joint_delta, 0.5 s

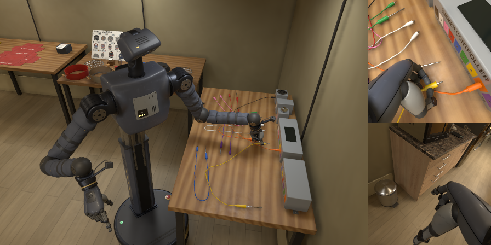R joints -8 46 18 132 43 -83 51, 440 -351 1083, 14 31 -94, 91 -42 0, 72, tips 15 -12 123, 15 106 124, 6 44 74, -10 40 66, -22 39 59. L joints -5 26 36 93 5 -92 111, 348 623 888, 48 -2 -88, 66 -65 37, 1, tips 18 -35 105, 18 -57 107, 7 -45 64, -10 -43 57, -21 -41 52. Torso joints 831. Base. Camera 1155 -481 2032, -66 45 -60, 56 83 -1

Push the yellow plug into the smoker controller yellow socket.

R501500498500499500501499t500500500i500500500m500500500r500500500l500500500 L543523484430496525493499t500498499i501505498m500500500r500500499l500500500 B500500500
